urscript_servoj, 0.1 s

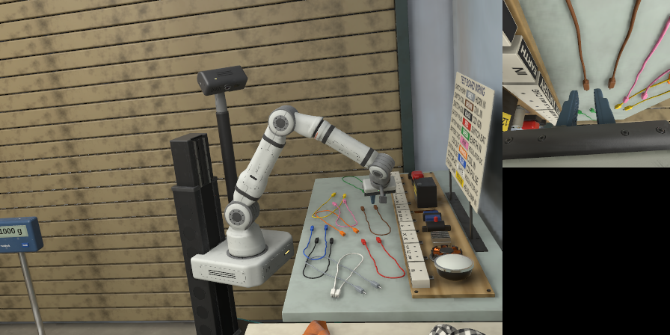R joints -12 26 99 40 74 54, 514 236 874, -31 57 -76, -87 -49 -1, 22. Torso joints 307. Base. Camera 1146 -1566 1534, -53 81 -25, 85 51 -12
servoj([-0.2040, 0.4480, 1.7209, 0.7025, 1.2941, 0.9500])
rq_move(204)
set_torso([0.307])
set_base([0.000, 0.000, 0.0000])

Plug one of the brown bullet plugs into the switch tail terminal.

servoj([-0.2120, 0.4484, 1.7273, 0.7070, 1.2849, 0.9503])
rq_move(207)
set_base([0.000, 0.000, 0.0001])
